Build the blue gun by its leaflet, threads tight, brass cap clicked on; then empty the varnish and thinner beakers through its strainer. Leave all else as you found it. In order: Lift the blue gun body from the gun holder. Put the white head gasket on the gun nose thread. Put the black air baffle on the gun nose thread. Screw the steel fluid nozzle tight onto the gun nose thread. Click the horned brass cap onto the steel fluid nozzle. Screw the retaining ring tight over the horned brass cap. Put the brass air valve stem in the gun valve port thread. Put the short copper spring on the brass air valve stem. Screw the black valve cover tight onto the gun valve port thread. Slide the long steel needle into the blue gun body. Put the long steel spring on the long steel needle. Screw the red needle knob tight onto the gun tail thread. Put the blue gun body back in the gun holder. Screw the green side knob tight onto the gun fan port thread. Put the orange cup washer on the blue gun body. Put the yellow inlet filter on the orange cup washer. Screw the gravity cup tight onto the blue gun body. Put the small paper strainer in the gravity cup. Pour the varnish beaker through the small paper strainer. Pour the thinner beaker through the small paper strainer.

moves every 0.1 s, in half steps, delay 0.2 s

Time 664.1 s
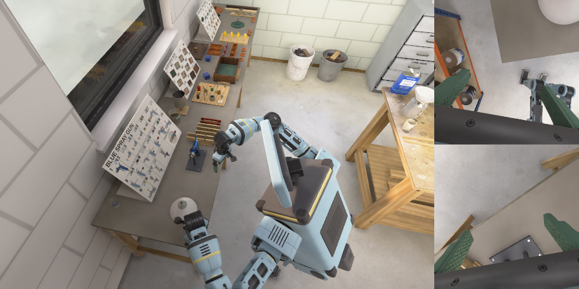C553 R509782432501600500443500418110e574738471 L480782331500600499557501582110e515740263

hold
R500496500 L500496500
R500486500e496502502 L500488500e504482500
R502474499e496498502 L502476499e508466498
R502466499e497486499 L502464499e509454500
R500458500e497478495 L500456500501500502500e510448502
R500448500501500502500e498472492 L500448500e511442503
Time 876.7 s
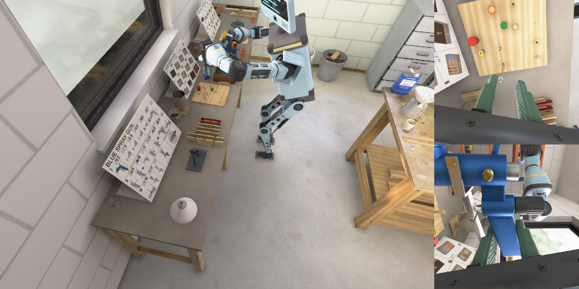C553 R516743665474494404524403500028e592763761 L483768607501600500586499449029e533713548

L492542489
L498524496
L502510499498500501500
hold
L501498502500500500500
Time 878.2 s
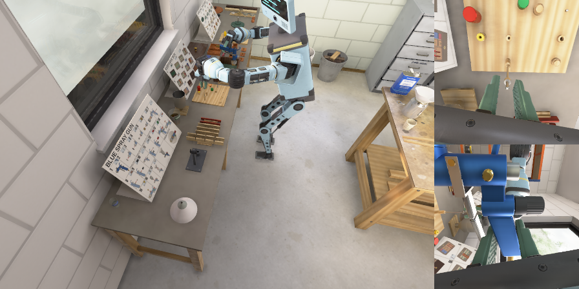C553 R516743665475494404524403500028e592763761 L479788604500600500591500458022e532723548

hold
hold
hold
L502500499500500500478
hold
L500500500
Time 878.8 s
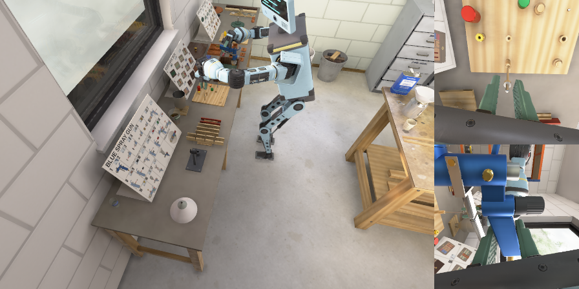C553 R516743665475494404524403500028e592763761 L479788604500600500591500458022e532723548

hold
L500498500
L500484500
L500468500
L501458502
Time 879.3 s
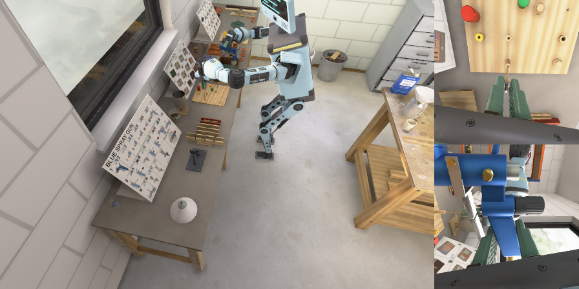C553 R516743665475494404524403500028e592763761 L479787604500600500591500458009e532722548

L503458501
L504456503
L507454505500502500500
L520442521500506500500e504466503
L535432538500508500500
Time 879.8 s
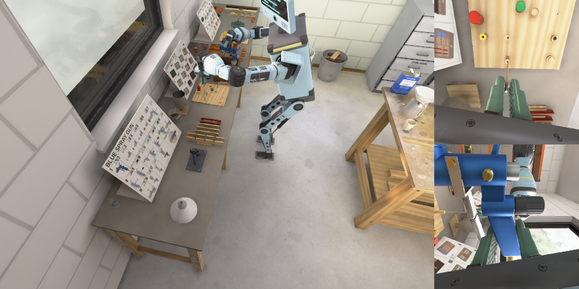C553 R516743665475494404524403500028e592763761 L479775604500600500590500457009e532717547

L546424553500510500500
L553428558500510500500
L555430562500510500500
L557432563502510499500e499460532
L557432563501510497500e501458536
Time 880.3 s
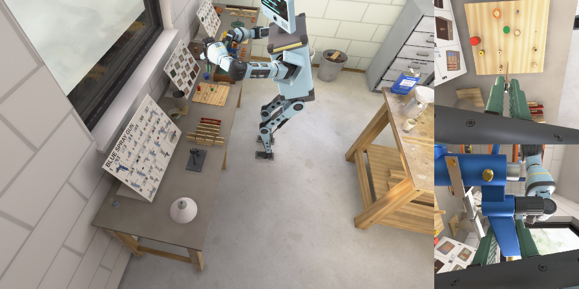C553 R516743665475494404524403500028e592763761 L493754620499600501586501448009e532708552

L558432564500512500500e502460539
L558434564500512500500e502462546
L558434564500510500500e504462547
L558438564500510500500e505462554
L558436564500510500500e510460554
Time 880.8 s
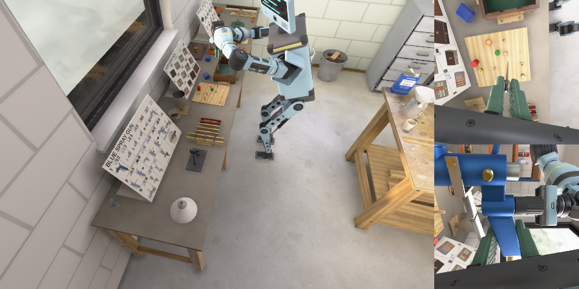C553 R516743665475494404524403500028e592763761 L509736637499600501580501440009e533697563

L559436566500510500500e515458555
L559438566502510499500
L561440565500512500500
L562440567501512502500
L560444568501510502500
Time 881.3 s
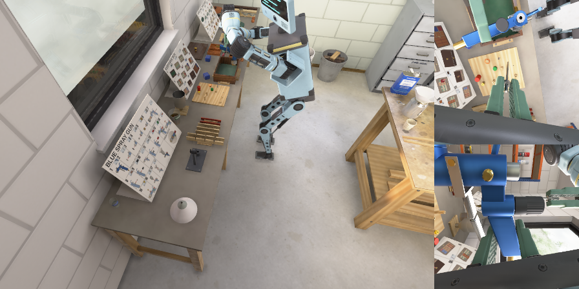C553 R516743665475494404524403500028e592763761 L525719655499600501573501432009e537686579

L559448566500510500500
L553466558500508500500e530474557
L542484546500506500500e524482542
L525504526502504499500
L510518511
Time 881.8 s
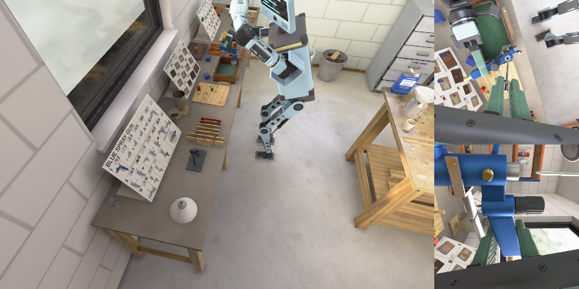C553 R516743665475494404524403500028e592763761 L538710670499600501568501427009e544679596

hold
L499504498
hold
hold
hold
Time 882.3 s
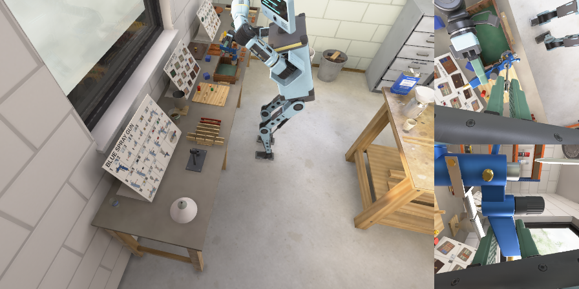C553 R516743665475494404524403500028e592763761 L539712671499600502568502427009e543680596

L494506492499500503500
L486510487
L486510487499500503500
L491508491
L497506495
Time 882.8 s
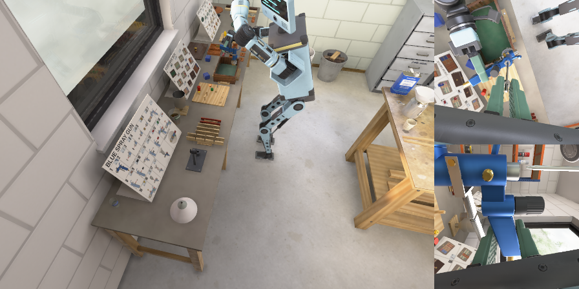C553 R516743665475494404524403500028e592763761 L536714668497600501568503427009e542681594

L499508498
L500516500
L500526500
L499536498
L500544500e490514489
